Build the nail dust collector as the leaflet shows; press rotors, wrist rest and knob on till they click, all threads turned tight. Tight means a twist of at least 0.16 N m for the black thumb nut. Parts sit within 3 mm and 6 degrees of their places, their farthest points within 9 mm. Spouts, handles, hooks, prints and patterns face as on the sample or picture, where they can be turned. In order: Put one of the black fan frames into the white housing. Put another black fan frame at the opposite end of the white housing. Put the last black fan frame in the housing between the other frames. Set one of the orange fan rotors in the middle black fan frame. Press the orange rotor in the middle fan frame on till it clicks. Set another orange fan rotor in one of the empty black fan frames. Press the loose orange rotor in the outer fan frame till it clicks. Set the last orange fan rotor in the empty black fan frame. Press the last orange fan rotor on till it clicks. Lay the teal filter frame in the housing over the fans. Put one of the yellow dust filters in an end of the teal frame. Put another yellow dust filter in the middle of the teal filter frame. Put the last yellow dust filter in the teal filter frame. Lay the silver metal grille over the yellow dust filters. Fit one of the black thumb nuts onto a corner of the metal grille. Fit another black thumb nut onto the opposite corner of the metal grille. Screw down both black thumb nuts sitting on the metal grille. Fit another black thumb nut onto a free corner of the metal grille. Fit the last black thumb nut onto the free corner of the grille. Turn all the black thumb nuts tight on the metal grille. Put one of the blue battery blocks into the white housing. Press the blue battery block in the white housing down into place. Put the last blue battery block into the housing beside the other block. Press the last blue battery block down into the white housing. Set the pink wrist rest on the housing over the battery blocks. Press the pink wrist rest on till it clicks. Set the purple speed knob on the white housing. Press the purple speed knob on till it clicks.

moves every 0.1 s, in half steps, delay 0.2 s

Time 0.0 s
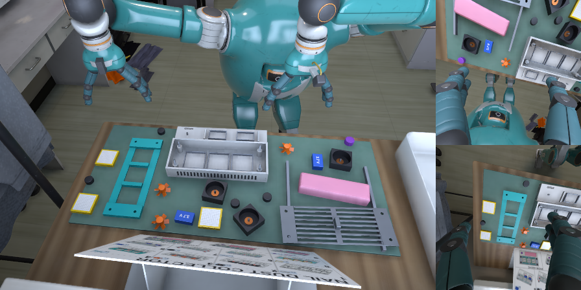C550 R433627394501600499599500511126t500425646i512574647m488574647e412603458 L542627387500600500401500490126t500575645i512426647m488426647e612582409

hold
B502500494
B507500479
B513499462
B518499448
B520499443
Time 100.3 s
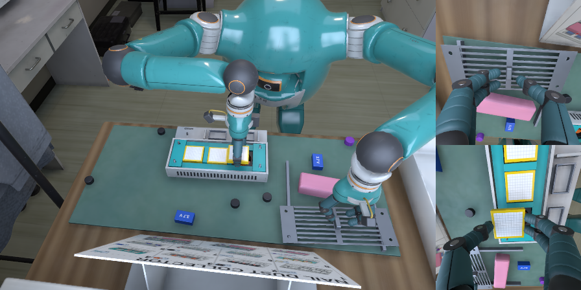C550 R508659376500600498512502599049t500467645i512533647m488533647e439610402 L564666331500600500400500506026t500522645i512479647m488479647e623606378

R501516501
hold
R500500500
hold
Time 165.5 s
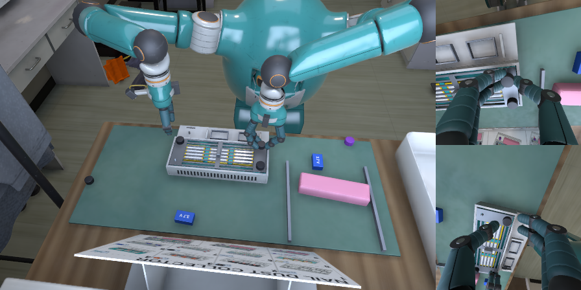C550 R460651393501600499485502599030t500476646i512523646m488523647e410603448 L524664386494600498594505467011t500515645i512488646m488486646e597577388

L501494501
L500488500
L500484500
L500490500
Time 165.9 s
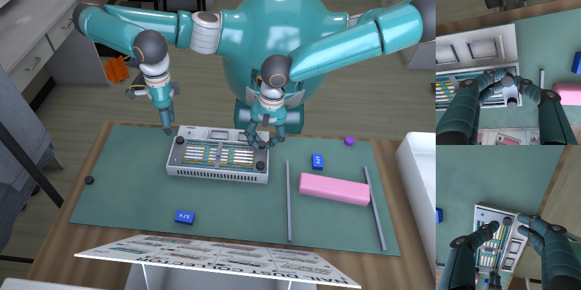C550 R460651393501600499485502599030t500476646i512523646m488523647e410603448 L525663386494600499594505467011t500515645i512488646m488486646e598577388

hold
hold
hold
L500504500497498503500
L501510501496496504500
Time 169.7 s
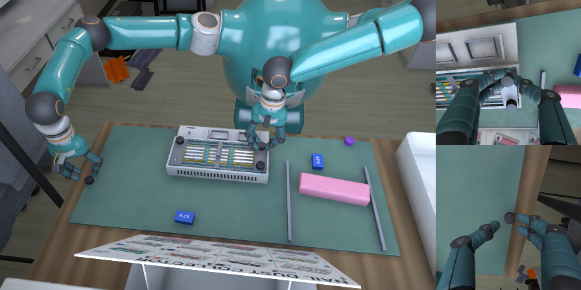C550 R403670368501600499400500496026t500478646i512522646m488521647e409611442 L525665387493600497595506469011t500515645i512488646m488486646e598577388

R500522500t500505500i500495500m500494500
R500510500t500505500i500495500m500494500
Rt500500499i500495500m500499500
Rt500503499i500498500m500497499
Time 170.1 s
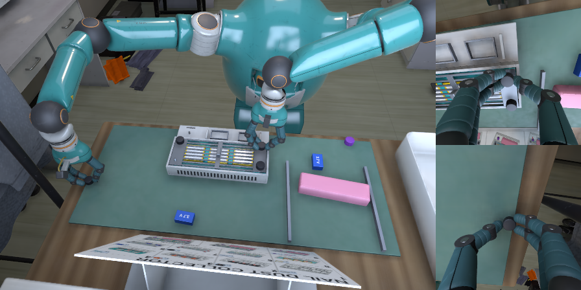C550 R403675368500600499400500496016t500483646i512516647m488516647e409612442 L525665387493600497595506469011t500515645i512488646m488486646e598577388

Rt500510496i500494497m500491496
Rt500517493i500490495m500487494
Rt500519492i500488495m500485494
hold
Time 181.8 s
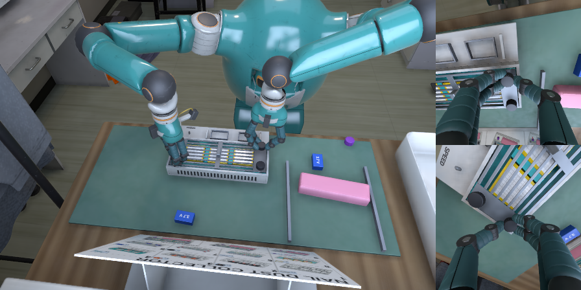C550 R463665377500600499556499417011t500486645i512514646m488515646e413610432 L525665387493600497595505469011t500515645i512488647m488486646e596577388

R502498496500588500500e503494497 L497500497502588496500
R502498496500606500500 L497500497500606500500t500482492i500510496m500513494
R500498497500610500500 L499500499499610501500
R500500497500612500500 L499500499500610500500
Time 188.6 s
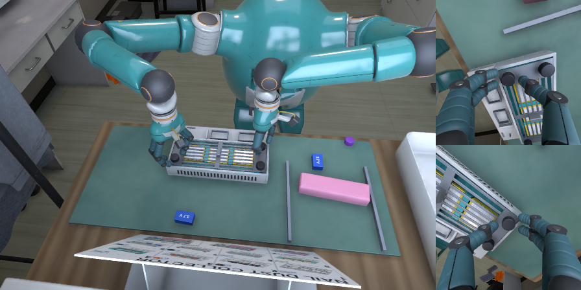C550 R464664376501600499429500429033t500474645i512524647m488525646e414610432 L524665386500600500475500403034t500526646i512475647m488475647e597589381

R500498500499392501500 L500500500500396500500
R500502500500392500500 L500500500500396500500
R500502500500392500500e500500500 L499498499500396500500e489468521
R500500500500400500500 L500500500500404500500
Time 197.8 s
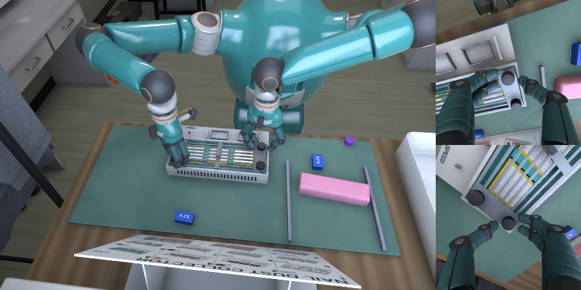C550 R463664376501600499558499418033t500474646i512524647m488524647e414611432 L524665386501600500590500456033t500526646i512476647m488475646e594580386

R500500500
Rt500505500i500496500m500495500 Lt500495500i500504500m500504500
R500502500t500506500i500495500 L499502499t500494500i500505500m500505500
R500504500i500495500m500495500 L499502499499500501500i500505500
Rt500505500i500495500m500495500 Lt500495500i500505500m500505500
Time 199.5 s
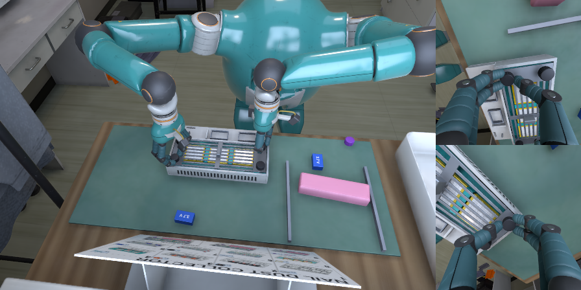C550 R464665377501600499412500453015t500483645i512515646m488514645e414609432 L524665386500600500448500415015t500517645i512485646m488485646e597594379

R497498500500610500500i500493498m500494498 L501500501500608500500t500491497i500503499m500504499
R497498500500610500500t500511496i500494498 L501500501500608500500i500504499
R497496500501612501500i500495498m500495498 L503500500500608500500t500490496e503516494
R497496500501612501500t500509497i500496499m500496499 L503500500500608500500t500491497
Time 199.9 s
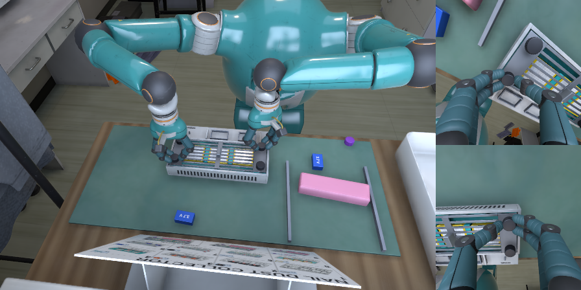C550 R464665376501600499406502534013t500484645i512514646m488513645e414608432 L524665386500600500402500480015t500517645i512485646m488485646e598599377

R497498500501610501500t500509497i500497499m500497499e500492503 L503500500500606500500t500492497i500503499
R499498501501610501500t500508497m500498499 L503500500500608500500i500502500m500503499
R497498503500612500500t500507498i500498499m500498500 L503500500499608501500t500493498m500502499
R497498503500612500500t500506498i500499499m500499500 L501500499499608501500t500494498i500501500e502516496
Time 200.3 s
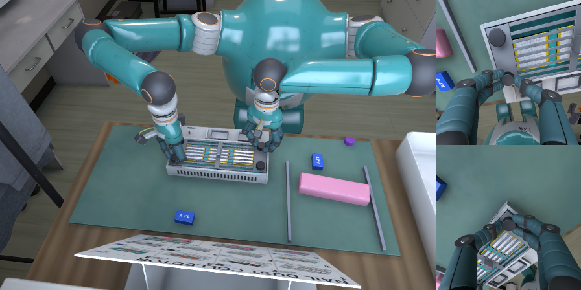C550 R464665376501600499462501592014t500483645i512514646m488514646e414607432 L524665386500600501418499557014t500517645i512486646m488485646e598603376

R499498501501612501500e503490500 L501500499499608499500t500495498
R500498503501610501500t500505499m500499500 L501500499499608499500i500501500m500501500
R500498503501610501500i500499500 L501500499500608500500t500496499
R500498503500610500500i500499500 L501500499500606500500
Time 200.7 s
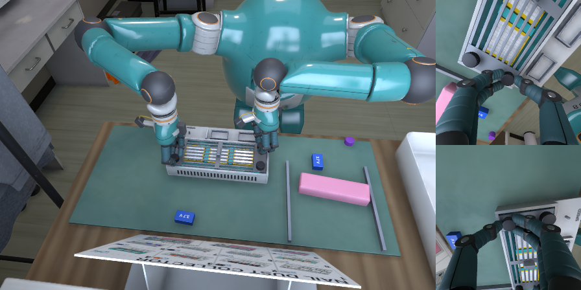C550 R464665376501600499544500590015t500483645i512515646m488515646e414606433 L524665387500600500486500599015t500517645i512485646m488485646e598606375

R500498503500610500500t500504498i500500501m500500499 L500500497500608500500e500512497
R500500503500610500500t500503499 L499502499500608500500i500500499m500501500
R501500501501612499500t500502499i500501500 L500502500500606500500t500497499i500499500m500499500
R501500501501610499500t500501499m500500501e504492499 L500500500500606500500
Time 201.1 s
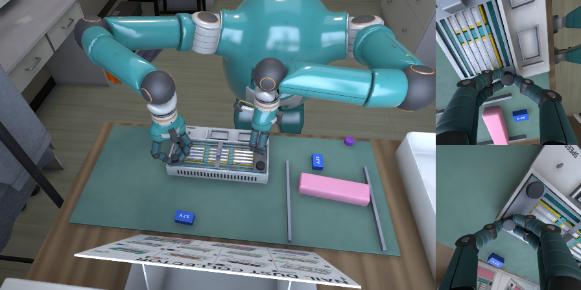C550 R463664376501600499596500528016t500483646i512516646m488516646e414606433 L524665386500600500563500578016t500518646i512485647m488485646e598610374

R501498501500602500500m500501501 L499500499501602501500
R503498500500564500500t500503499i500499500m500499500 L499500499501564501500t500496499i500502500m500501500
Rt500506498i500497499m500496498 Lt500495498i500503499m500502499
R500500500500504500500t500508497i500496498m500495498
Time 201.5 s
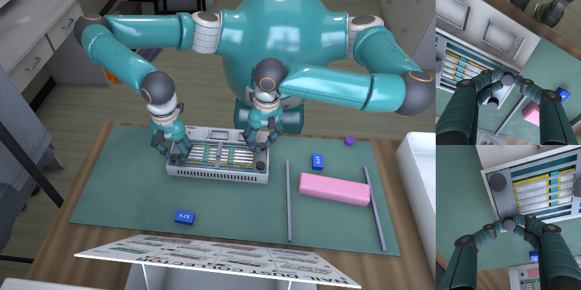C550 R463664376501600499589499454017t500482645i512516646m488516647e415605433 L524665386500600500599500514016t500517646i512484646m488484646e598614373

Li500501499
Ri500497499 Lt500496499m500501500
Rt500506498m500497499
Rt500502500i500499500m500499500 Lt500499500i500501500
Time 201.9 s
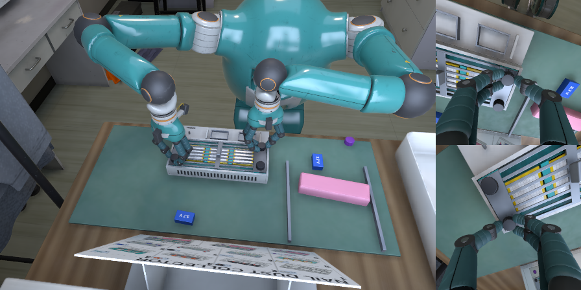C550 R463665376501600499586499450015t500483645i512515645m488515646e414605433 L524665386500600500599500510015t500517645i512485646m488485646e598614373

Rt500499500i500501500m500501500 Lt500501500i500499500m500499500
Rt500498500i500502500m500502500 Lt500502500i500498500m500498500
Rt500497500i500504500m500504500 Lt500503500i500496500m500496500
Rt500496500i500505500m500505500 Lt500504500i500495500m500495500
Rt500494500i500506501m500507501 Lt500506499i500493500m500494500
Ri500505501 Lt500505500m500495501
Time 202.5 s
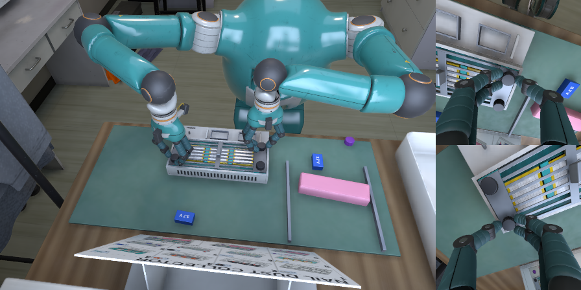C550 R463664376501600499586499450022t500479646i512519646m488518646e415605433 L524665386500600500599500511023t500521646i512481646m488481646e598614373

R500500500m500504501 Lt500503500m500496501
Ri500502500
R500500500500496500500m500502500 L501500501500498500500i500499501
R500498500500484500500i500501500 L500498500500486500500
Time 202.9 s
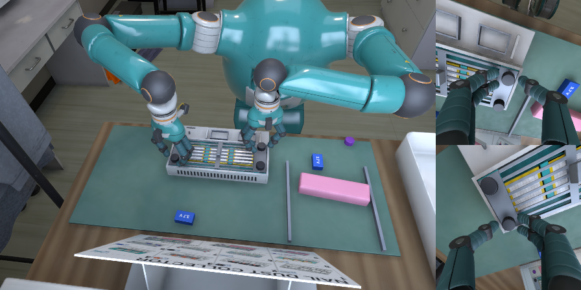C550 R464664376501600499587499450032t500475646i512523647m488523647e415605433 L524665386500600500599500511032t500525646i512476646m488476647e598614373

R500496500500466500500 L500498500500466500500e499488501
R500498500500436500500 L500498500500436500500
R500500500500408500500 L500498500500410500500
R500500500500396500500 L500500500500398500500
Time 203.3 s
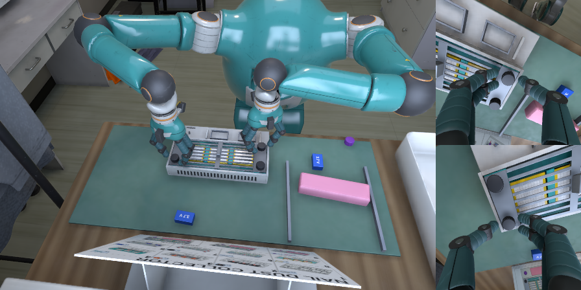C550 R464664376501600499597499476033t500474646i512524647m488525647e414605433 L524664386500600500593500538033t500526646i512476647m488476647e598612373

R500500500500392500500e501500499 L500500500499396499500e501480504
R500500500500392500500 L500500500499394499500
R500498500500394500500 L500498500500394500500
R500500500500392500500 L500500500501396501500e501482504
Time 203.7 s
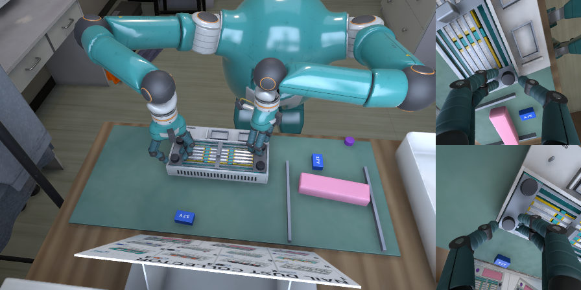C550 R464664376501600499585500553033t500474646i512524647m488525647e414606433 L524665386500600500539500592033t500526646i512476647m488476647e598608374

R500502500500392500500 L500500500500396500500
R500500500500392500500 L500500500500394500500
R500500500500392500500 L500500500500394500500
R500500500500392500500e500498500 L500498500500396500500e501478507
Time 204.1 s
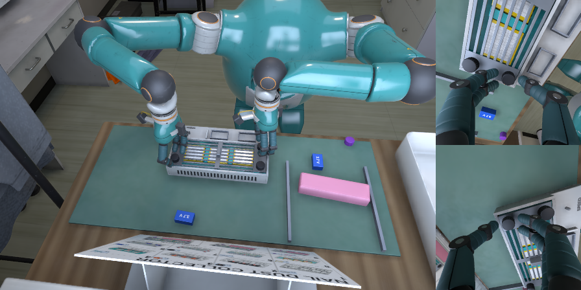C550 R464664377501600499519500598033t500474646i512524647m488525647e414607432 L524665386500600500461500592033t500526646i512476647m488476647e598605375

R500500500500392500500 L500500500500396500500
R500500500499392499500 L500500500500394500500
R500500500500392500500 L500500500500394500500
R500500500500394500500 L500500500500396500500e497476508
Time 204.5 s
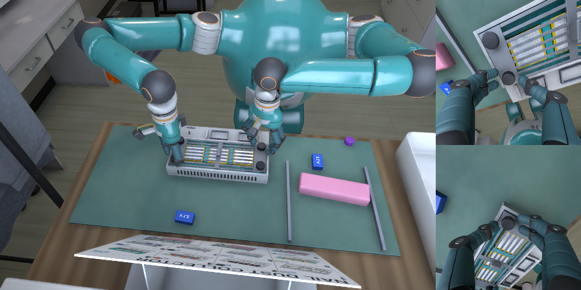C550 R464664376501600499441501581033t500474646i512524647m488525647e414607432 L524664386500600500407500537033t500526646i512476647m488476647e598601376

R500500500500394500500 L500500500500396500500
R500500500500392500500e500500500 L500498500500396500500
R500500500500392500500 L500500500500396500500
R500500500499392499500 L499500499500394500500e497474511
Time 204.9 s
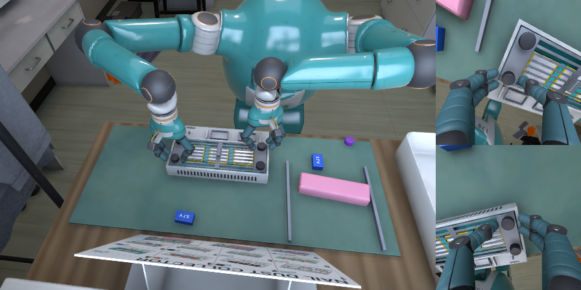C550 R463664376500600499401500513033t500474646i512524647m488525647e414608432 L524664386500600500408500460033t500526646i512476647m488476647e598596378

R500500500501394499500 L500500500500394500500
R500500500500394500500e501498499 L500498500500396500500
R500500500500392500500 L500500500500396500500
R500500500500392500500 L501500499500396500500
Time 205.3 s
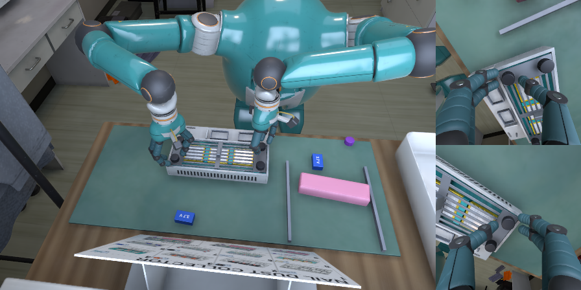C550 R464664376501600499423500437033t500474646i512524647m488525647e414609432 L524664386500600500465500406033t500526646i512476647m488476647e597590380

R500500500500392500500 L500500500501394501500e494474514
R500500500500394500500 L500500500500394500500
R500500500500392500500 L500500500500396500500
R500500500500392500500e499500501 L499500499500396500500
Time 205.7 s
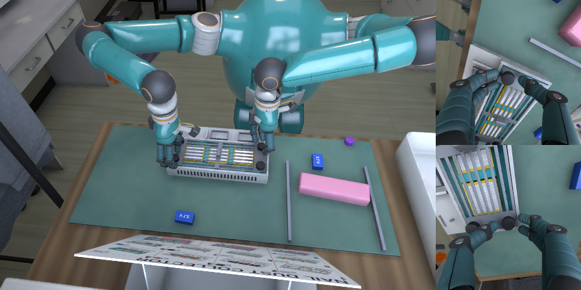C550 R464664376501600499493499400033t500474646i512524647m488525647e414610432 L524664386500600500543500410033t500526646i512476647m488476647e596585383

R500500500500400500500 L500500500500404500500
R500500500500438500500 L500498500500440500500
L500500500501478501500
hold
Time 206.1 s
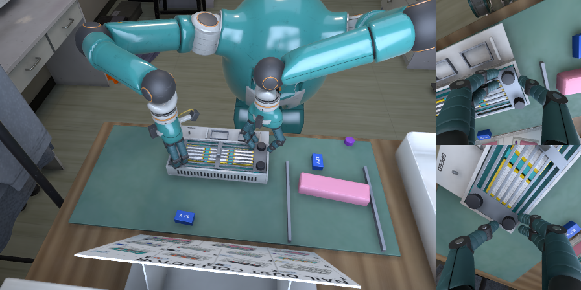C550 R464664377500600499557499418033t500474646i512524647m488525647e414610432 L524664386500600500589500454033t500526646i512476647m488476647e594580386

hold
R500502500t500504500i500496500m500495500 Lt500495500i500505500m500505500
Rt500505500i500495500m500494500 L501502501i500506500
R500502500t500505500i500495500 Lt500495500i500506500m500505500
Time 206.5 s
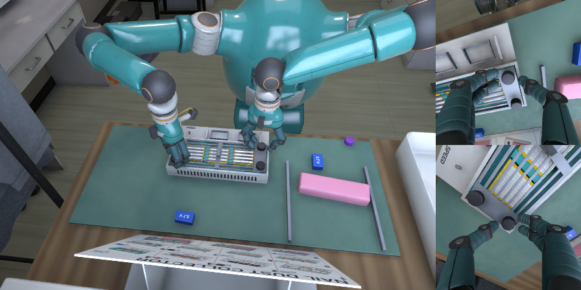C550 R464664376500600499558499418031t500475646i512524647m488524647e414610432 L524664386499600500590501456031t500525646i512476647m488477647e595580386

R500502500500506500500i500498500m500498500 L500502500500508497500t500497499i500503499m500503499
R500502500500546500500t500508497i500494498m500493498 L500502500500546497500t500487496i500510497m500510497
R499500501500588500500t500502500i500497500m500497500 L500500500500586500500t500495499i500505499m500504499
R500500500500606500500t500509497i500493498m500492498e500492503 L500500500501604501500t500488495i500510497m500509497e509524486
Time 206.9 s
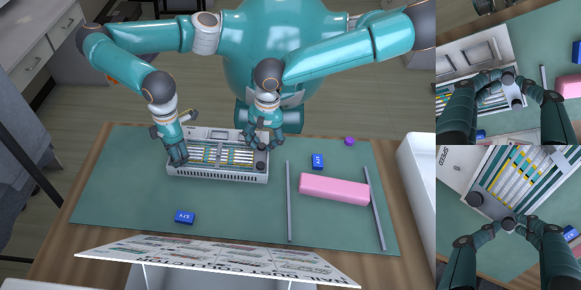C550 R464665376500600499545499411020t500481645i512518646m488518647e414611432 L524665386501600500582499443018t500518645i512483646m488483646e594582385

R501500499500608500500t500517493i500488496m500488495 L499500501501606501500t500487494i500510496m500509496
R500498500500610500500 L499500501500608500500t500487495i500509497m500509497
R499498499500610500500t500514495i500491497m500492497 L499500501500608500500t500490496i500506498m500507498
R500498497500610500500t500511496i500494498m500494498 L500500503500608500500t500491497i500505499m500506499
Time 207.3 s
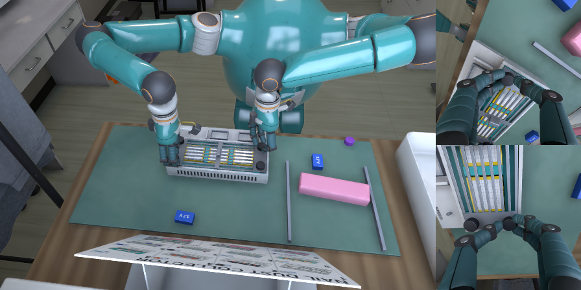C550 R464665377501600500466500406013t500484644i512514645m488513645e414610432 L524665386500600500516500401013t500516644i512487645m488485645e596588382

R500498497500610500500t500509497i500495499m500496499e501492501 L500500503500608500500i500504499m500505499e505520490
R499498499500610500500t500508497i500497499m500497499 L500500503500608500500t500492498
R499498499499612501500t500506498i500498499m500498499 L501500501500608500500t500494498i500502499m500503499
R499498499499610501500t500504499i500499500m500499500 L501500501500608500500t500496499i500501500m500501500
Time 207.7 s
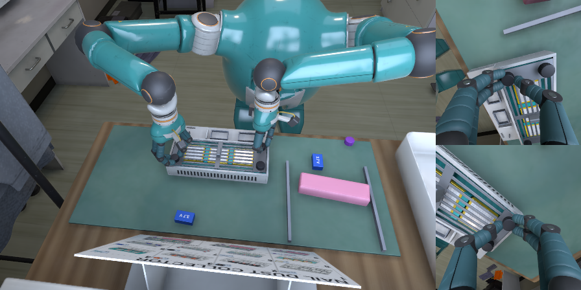C550 R464665377501600500407501462014t500483645i512514646m488514646e414609432 L524665386500600500439500421014t500517645i512486646m488485646e597593379

R499498499500610500500t500503499m500500501e501492501 L501500501501608499500t500497499i500499500e503520492
R497500500500610500500i500499500 L501502501501608499500t500498499m500499500
R497500500501610501500t500502499i500501500 L501502501500608500500i500499500
R497500500501610501500m500500499 L501502501500608500500t500498499
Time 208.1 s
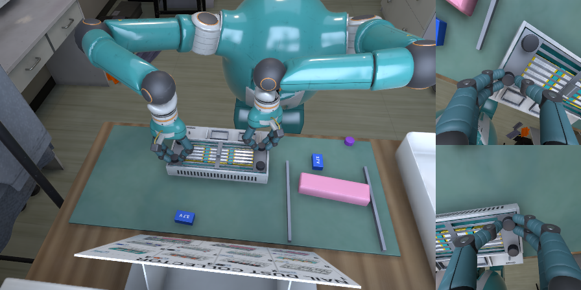C550 R464664376501600499410502543016t500482645i512515646m488515647e414608433 L524665386500600500400500490016t500518645i512485646m488485646e598598377

R499500501500610500500t500502499 L503502503500608500500t500497499i500501500e500518494
R499500501500610500500m500501500 L503500503500608500500t500494498i500503499m500503499
R499498501500612500500t500503499e501494501 L501500501501608499500t500493498i500504499m500504499
R499500501501610501500t500506498i500497499m500497499 L501502501501608499500
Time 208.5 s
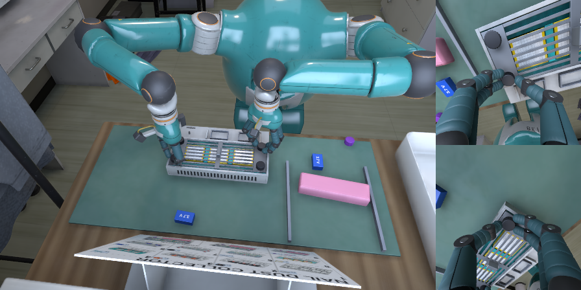C550 R464665376501600499472501596017t500481645i512516646m488515646e414608433 L524665386500600500425500566017t500519645i512485646m488485646e598603375

R499500501503610500500t500508498i500496499m500495499 L503502500500608500500e502516496
R500500500501610499500t500507498 L503500500500608500500t500495499i500503499m500502500
R501498501500610500500t500506498m500497499e501492501 L503500500500608500500t500497499i500502499m500501500
R501500501500610500500t500504499i500499500m500498499 L500500500501608501500i500502499m500498500
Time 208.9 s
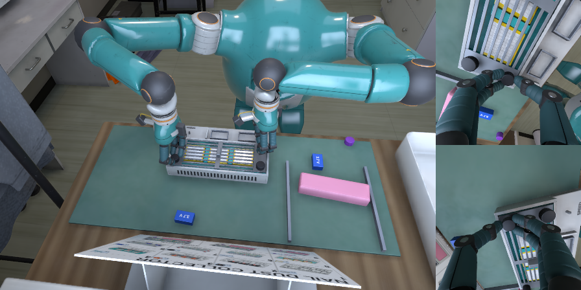C550 R463665376501600499552500585015t500483645i512515646m488515646e414607433 L524665386500600500497500600015t500518645i512485646m488487646e598607375

R501500501500610500500t500503499m500499499 L499500499501608501500t500499500i500502500m500496501
R500500500501610501500t500502499i500501500 L497500500500610500500i500502499e496510498
R500500500501610501500m500501500e503490500 L499500501500608500500t500499500
R500500500500612500500t500501499 L500500500500608500500
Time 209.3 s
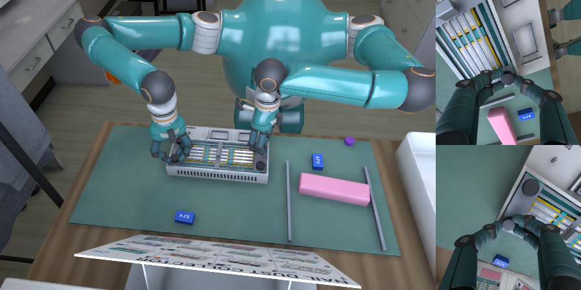C550 R463665376501600499598499519016t500482645i512515646m488515646e414606433 L524665386500600500571500571017t500518646i512484647m488484646e598610374

R500498500500604500500 L500502500501602501500i500501500
R500500500500564500500t500504499i500498499m500497499 L500502500500564500500t500499500
R500500500500522500500t500507498i500496499m500495499 L500500500500522500500i500500501
Rt500508497i500495498m500494498
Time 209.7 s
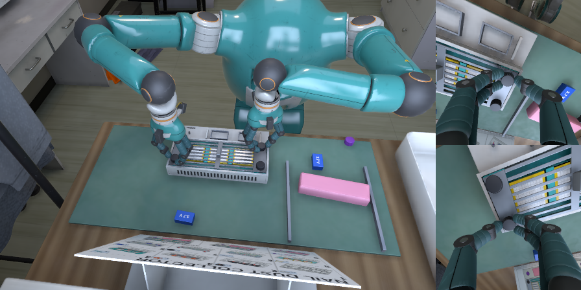C550 R463665376501600499587499452016t500482645i512515646m488516646e415605433 L524665386500600500599500511017t500518646i512485646m488484646e598613373

Rt500507498i500496499
Rt500505498i500497499m500497499 Lt500499500
Rt500501500i500499500m500499500 Lt500500499
Rt500499500i500501500m500501500 Lt500501500i500499500m500499500
Rt500498500i500502500m500503500 Lt500502500i500497500m500497500
Rt500497500i500504500m500504500 Lt500504500i500496500m500496500
Rt500496500i500505500m500505500 Lt500505500i500494500m500495500
Rt500494500i500507500m500507500 Lt500506500i500493500m500494500
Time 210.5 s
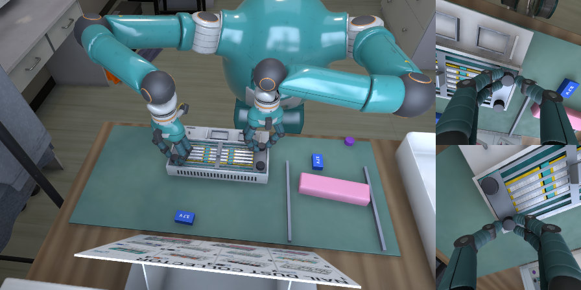C550 R463664377501600499587499450018t500481645i512516646m488517646e415605433 L524665386500600500600500509020t500520646i512483647m488482646e598613373

Lt500504500
hold
hold
R500500500500498500500i500501500 L500500500500498500500
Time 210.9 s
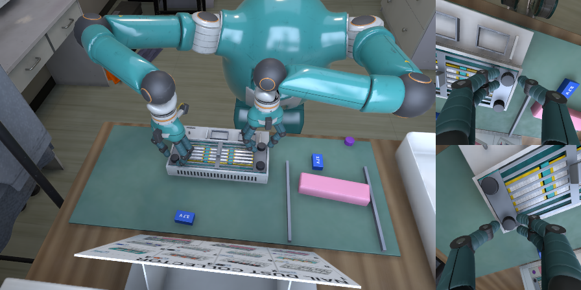C550 R463664376501600499587499450031t500475645i512523646m488523646e415605433 L524665386500600500600500510032t500526646i512476647m488476647e598613373

R500498500500484500500 L500498500500484500500
R500496500500466500500 L500496500500466500500
R500498500500434500500 L500498500500436500500
R500500500500406500500 L500500500499410499500e503482503
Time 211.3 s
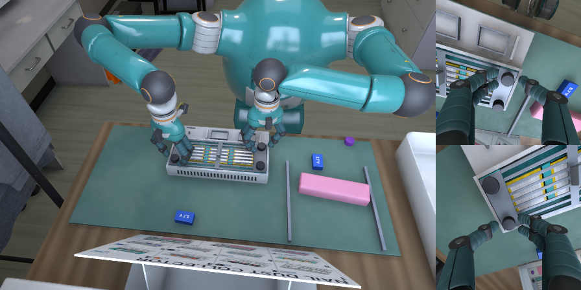C550 R463664376501600499591499458032t500475645i512524646m488524646e415605433 L524665387500600500598500518034t500526646i512475647m488476647e598613373

R500500500500394500500 L500500500499398499500
R500500500500392500500 L499498499500396500500
R500500500500390500500e501500499 L500500500500396500500
R501500499499390499500 L501500499500396500500e501482504
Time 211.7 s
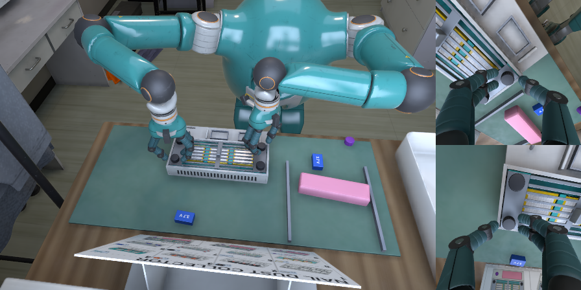C550 R463664377501600499596499527032t500475645i512524646m488524646e414606433 L524665387500600500565499576034t500526646i512475647m488476647e598610374

R500500500499390499500 L500500500500394500500
R500500500500392500500 L500498500499394499500
R500500500500392500500 L500500500499396499500e500478506
R500500500500390500500e500498500 L500500500500396500500
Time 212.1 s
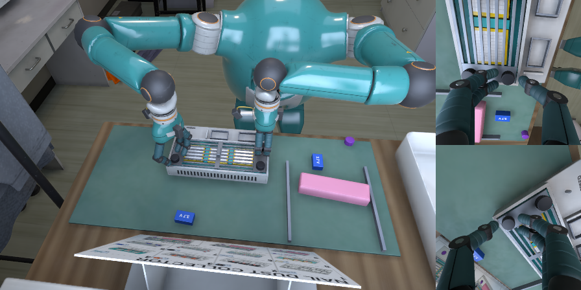C550 R463664376501600499545500589032t500475645i512524646m488524646e414607433 L524664386500600500491500600034t500526646i512475647m488476647e598606375

R500500500500390500500 L500498500500394500500
R500500500500390500500 L500500500500394500500
R500500500500390500500 L500500500499396499500
R500500500499398499500 L500500500499404499500
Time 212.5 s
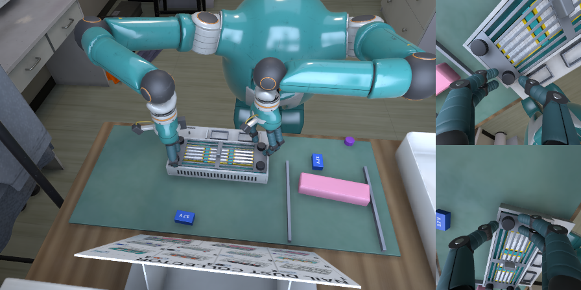C550 R464664376501600499465501594032t500475645i512524646m488524646e414607432 L524664386500600501423500563034t500526646i512475647m488476647e598602376

R500500500499438499500 L500500500500440500500
R500500500500478500500 L500500500500478500500
hold
hold
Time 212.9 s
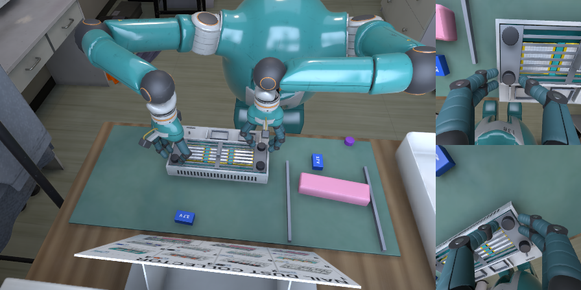C550 R463664376501600499419502558032t500475645i512524646m488524646e414608432 L524664386500600500401500512034t500526646i512475647m488476647e598600376

R500504500t500504500i500497500m500497500e501492501 L499504499t500495500i500505500m500504500
R500506500t500510500i500490500m500490500 L499506499500500503500t500489500i500506500m500511500
R500504500499500501500t500507498i500496499m500495499 Lt500494500i500506500m500510500
Rt500502500i500499500m500499500 Lt500494500i500506500m500505500
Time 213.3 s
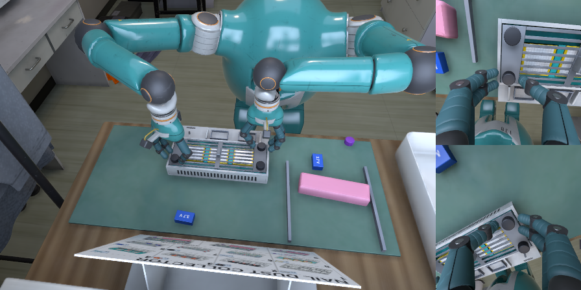C550 R464664376501600499418501558029t500477645i512523646m488523646e414607432 L524665386500600500401500512029t500524646i512477647m488477647e598600376

Rt500499500i500497500m500496500 Lt500498499i500501499
R500500500500504500500t500498501i500498501m500497501 L501500499499504499500t500490497i500506498m500505498
R500500500500518500500i500497501m500496501 L501502499499518499500t500480491i500513494m500513494
R500500500500532500500t500503499i500499500m500498499 L500500500500532500500t500473486i500519492m500519491e500500500
